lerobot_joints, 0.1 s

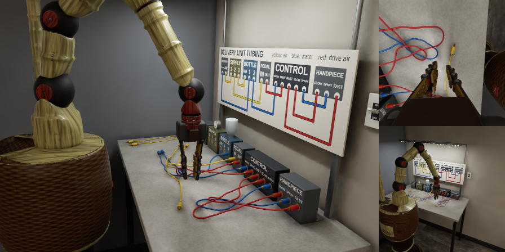R joints 27 10 32 109 1 28 69, 446 -204 104, 1 1 -100, -99 12 -1, 24. Torso joints 257. Base. Camera 128 -1084 516, 32 91 -26, 94 -33 2
{"j1.pos": 26.7, "j2.pos": 10.4, "j3.pos": 32.1, "j4.pos": 108.7, "j5.pos": 1.5, "j6.pos": 28.4, "j7.pos": 68.8, "grip.pos": 18, "t1.pos": 257.5, "forward.pos": 0.0, "left.pos": 0.0, "turn_left.pos": 0.0}

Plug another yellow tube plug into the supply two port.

{"j1.pos": 30.9, "j2.pos": 9.7, "j3.pos": 33.1, "j4.pos": 110.1, "j5.pos": 0.5, "j6.pos": 26.6, "j7.pos": 73.0, "grip.pos": 18, "t1.pos": 257.5, "forward.pos": 0.0, "left.pos": 0.0, "turn_left.pos": 0.0}
